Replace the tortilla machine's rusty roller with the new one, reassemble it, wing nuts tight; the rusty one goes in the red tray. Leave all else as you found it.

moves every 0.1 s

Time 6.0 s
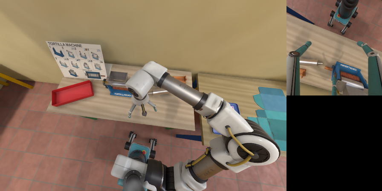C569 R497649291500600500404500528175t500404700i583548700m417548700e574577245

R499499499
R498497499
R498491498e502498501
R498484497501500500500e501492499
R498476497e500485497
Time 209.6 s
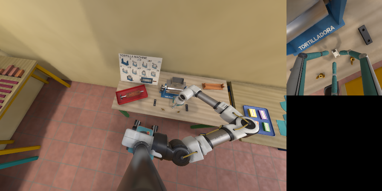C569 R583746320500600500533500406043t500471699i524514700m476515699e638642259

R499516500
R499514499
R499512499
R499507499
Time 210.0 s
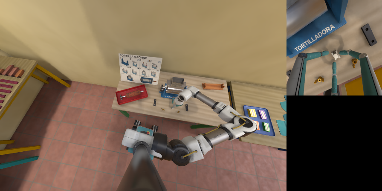C569 R583751320500600499533500406043t500471699i524514700m476515699e638644260

hold
hold
Rt500502500i498499500m502498500
Ri497498499m503498499
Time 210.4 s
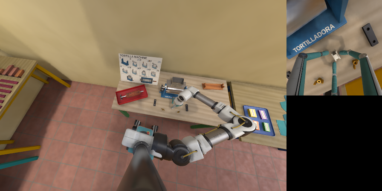C569 R583752320500600500533500406041t500472699i523514700m477514699e638644260

Rt500504500i494497499m505496499
Rt500499500i499500500m500500501
Rt500503499i496497499m504497499
Rt500500501i502501501m499501501
Rt500501501
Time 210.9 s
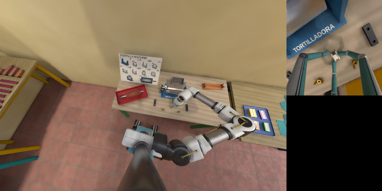C569 R583752320500600500533500406034t500475699i520511699m480512699e638644260

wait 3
Rt500504500i497498500m503498500
Rt500502499i498499499m503498499
Rt500502499i497498499
Rt500501500i499500500
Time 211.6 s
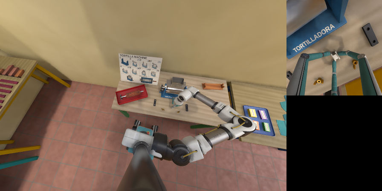C569 R583752320500600500533500406031t500477699i519511699m482511699e638644260

Rt500502500i499499500m501499500
Ri499499500
Ri499499500
hold
hold
Rt500501500i498499500m501500500
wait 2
R498489500t500501500
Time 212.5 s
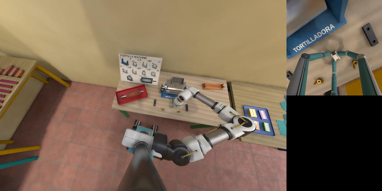C569 R583752320500600500533500406028t500479699i518511700m482510699e638644260

R499477500
R499462501e503486489
R500451502e502482487
R501444503e501479487
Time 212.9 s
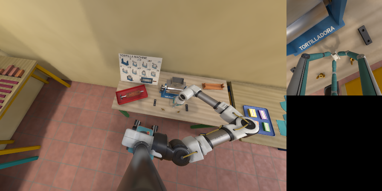C569 R583743320500600500533500406028t500479699i518511700m482510699e638641258

R502441505
R504440507
R506440509
R509442513
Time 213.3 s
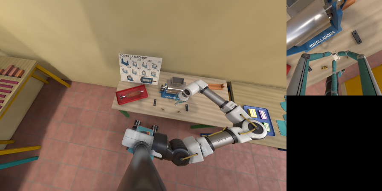C569 R584724323500600500533500405028t500479699i518511700m482510699e638634255

R512444517
R516448523e495483502
R519452528e494483505
R524460534
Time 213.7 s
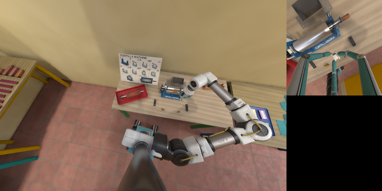C569 R589708329500600500533500405028t500479699i518511700m482510699e637629255

R527469538500501499500
R531480542
R532490544
R529504540
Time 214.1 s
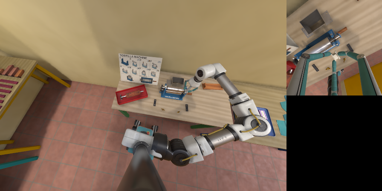C569 R599700342500600499532499405028t500479699i518511700m482510699e634626261

R524516534
R516524522e497509513
R508526511
R502522503
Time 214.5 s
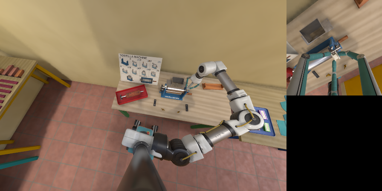C569 R605706350500600499532499405028t500479699i518511700m482510699e632628266

R499516500i499498499
R499510500501500500500
hold
Ri499499500
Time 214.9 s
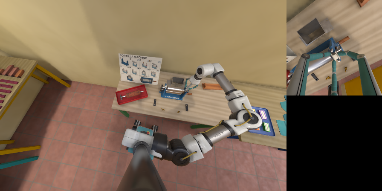C569 R605711351500600500532500405028t500479699i518510699m482510699e632630266

hold
hold
hold
R498500498
R498501498
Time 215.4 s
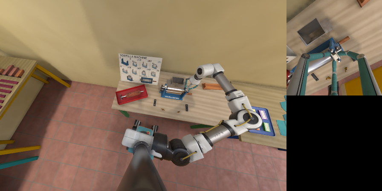C569 R605711351500600500532500405028t500479699i519510700m483510699e633630266

R498504498
R499505499
R499506499
R499506499
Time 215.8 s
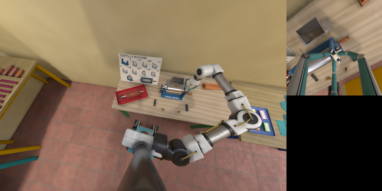C569 R605713351500600500532500405028t500479699i519510700m483510699e633631266

R499506499
R499507499
R499507499
R499507499i498500500
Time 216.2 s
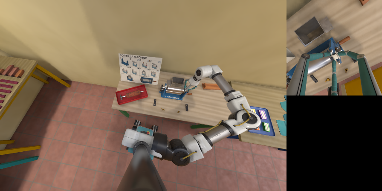C569 R605715351500600500532500405028t500479699i519510700m483510699e633632267

R499506499
Ri498500499
Ri498499499
hold
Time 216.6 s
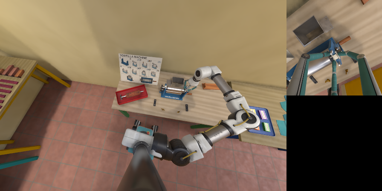C569 R606717351500600500532500405028t500479699i518511699m483510699e633633267

hold
Ri499500500
Rt500501500i499500500
Rt500499500i501500500m499500500
R499498499500501500500t500498500i502501500m498501500
Rt500497500m497502500
Ri502501500
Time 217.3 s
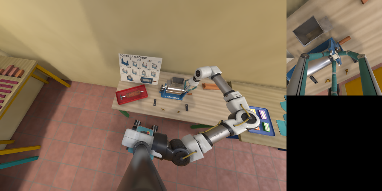C569 R606717351500600500531500405033t500476700i520512700m480511699e633633267

hold
R499499500
hold
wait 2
R498489499
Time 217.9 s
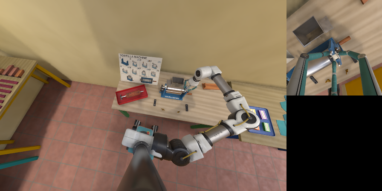C569 R606717351500600500531500405035t500476700i521512700m479512699e633633267

R498479499
R498469499m499501500
R499465499
R499469499
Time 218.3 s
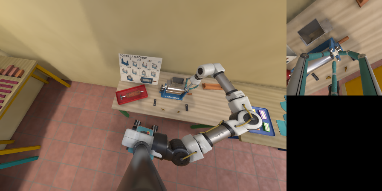C569 R606709351500600500531500405036t500476700i521512700m479512699e633631266

R499476499e498490498
R498485499
hold
hold
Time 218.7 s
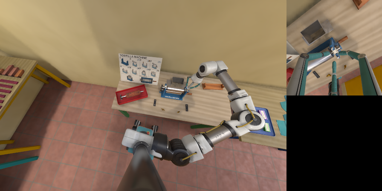C569 R606704351500600500531500405036t500476700i521512700m478513699e632627265

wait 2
Rt500496501i503502501m497502501
Rt500479505i518511505m482510505
Rt500458505i540523505m460523505
Rt500442500i552530500m449529500
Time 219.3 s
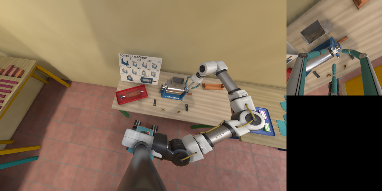C569 R606704351500600500531500405080t500453705i540523705m459523705e632627266

Rt500454496i543525495m457525495
Rt500471494i524514494
Rt500489497
hold
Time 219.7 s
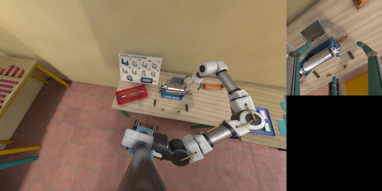C569 R606704351500600500531500405175t500404700i583548700m417548700e632627266

hold
R501490495500495500500t500506500i495497500m505497500
R503483488500490500500t500512500i490494500m510494500
R509481471501483500500t500512500i490494500m510494500
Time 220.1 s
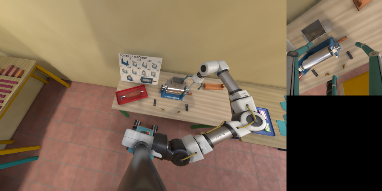C569 R606701349500600500537500407161t500413700i575543700m425543700e632627264

R514486454501478500500t500511500i490494500m509495500
R519498442501472501500t500512500i490494500m509495500
R521511438501467501500t500511500i490494500m509495500
R520527441500464501500t500511500i490494500m509495500
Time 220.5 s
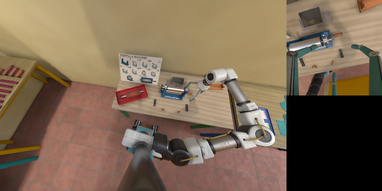C569 R613701332499600501563502422133t500427700i563536700m436537700e639631249

R517541447500463500500t500511500i490494500m509495500
R513553456500465500500t500511500i490494500m509495500e511530454
R510560465500467501500t500511500i490494500m509494500e507526465
R507566474500470501500t500512500i490494500m509494500
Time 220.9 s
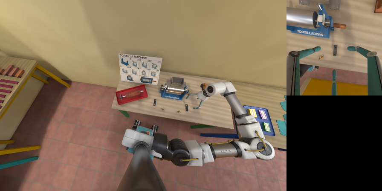C569 R617718319498600501588502452105t500442700i550529700m447530700e643640234

R505569480500472501500t500512500i490494500m510494500
R503570486500475501500t500512500i490494500m510495500
R502569490501477500500t500512493i489494494m510495500
R501563493501480500500t500512483i489494485m510494494
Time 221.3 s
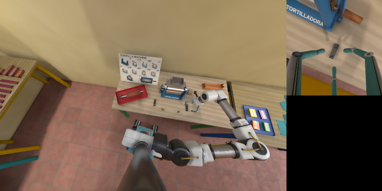C569 R618740315497600500597503478073t500459695i536520696m460524700e644647231

R500554496501484500500t500512472i490494474m510494484
R500540498501490500500t500511476i491495475m510494475
R499527499t500504487i498499487m510495475e500504506
R499515499t500503496i498499494m503498487
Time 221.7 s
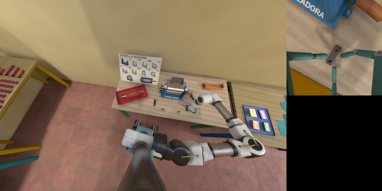C569 R618753314497600500599504489046t500470669i526515670m475515671e644650233

R499508499t500501499m502499493
Rt500501499m500500502
R499501500500500500500t500505498i495497497m505497496
Rt500500499i499500499m501499498
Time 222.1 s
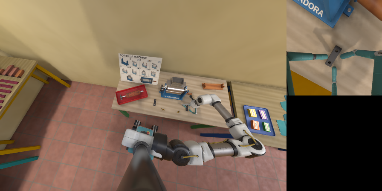C569 R619755314496600501599504489039t500474667i522513667m477513668e644650233

Rt500499500
hold
R498498499
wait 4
R499503499
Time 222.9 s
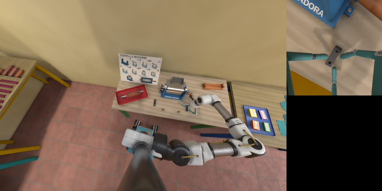C569 R618755314496600501599504489042t500472667i524514667m476514667e644650233

R499508499
R499512499
R499512500
R499509500
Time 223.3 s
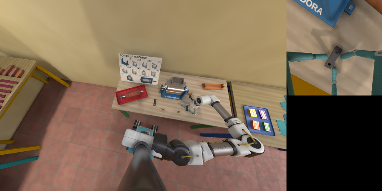C569 R618758314496600501599504489042t500472667i524514667m476514667e644650234

R499506500
hold
hold
hold
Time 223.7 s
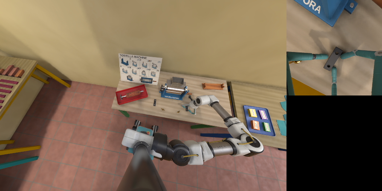C569 R619760314496600501599504489042t500472667i524514667m476514667e644651235

Rt500503500i498499500m502499500
Rt500505500i496498500m504498500
hold
Rt500505500i496497500m504498500
Rt500505500i496497500m504498500
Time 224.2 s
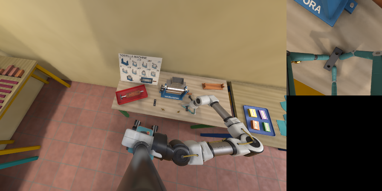C569 R618760314496600501599504489033t500477667i519512667m480512667e644651235

Rt500499500
R499499499t500501500i500499500m500499500
Rt500504498i498498499m502498499
Rt500506497i497498498m502498498
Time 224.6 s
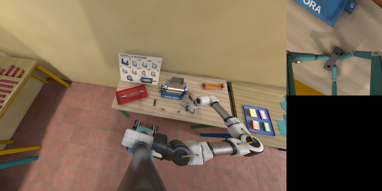C569 R618760314496600501599504489030t500478668i518511667m482511667e644651235

Rt500505498m503497498
Ri497497498
hold
hold
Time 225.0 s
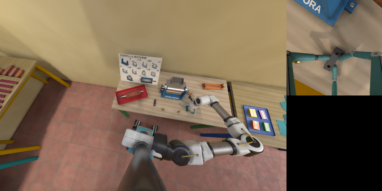C569 R619760314496600501599504489028t500478667i516511666m483511667e644651235

R498488499
R498475500
R498456501500501500500i499496499
R498442502
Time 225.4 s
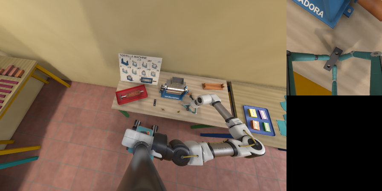C569 R618752314496600501599504489028t500478667i516511667m483511667e644650233

R497432505500501499500
R496427508501501499500i498498499
R494426512
R493427517501502500500
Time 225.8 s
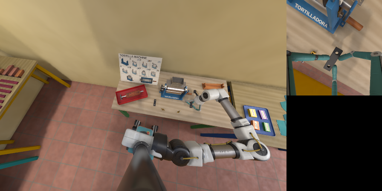C569 R618733316497600502599503488028t500478667i516511667m483511667e644646230

R491430525e496476520
R489434533501502500500e494475531
R485443544501502499500e491472542
R482454553501502499500
